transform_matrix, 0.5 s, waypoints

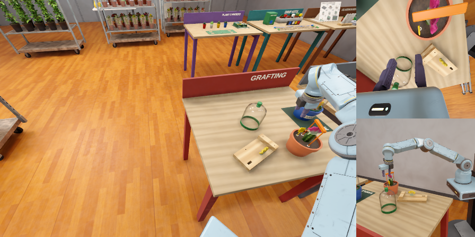R 746 98 210, 11 -17 -98, -83 -56 0, 42. Base. Camera 2 236 681, 54 44 -72, 63 -77 0
matrix: 0.550 -0.827 0.111 0.746 -0.811 -0.562 -0.165 0.098 0.199 0.001 -0.980 0.210; gripper: 0.042
base: 0.000 0.000 0.000

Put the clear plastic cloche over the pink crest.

matrix: 0.605 -0.616 0.504 0.730 -0.469 -0.788 -0.400 0.286 0.643 0.006 -0.766 0.198
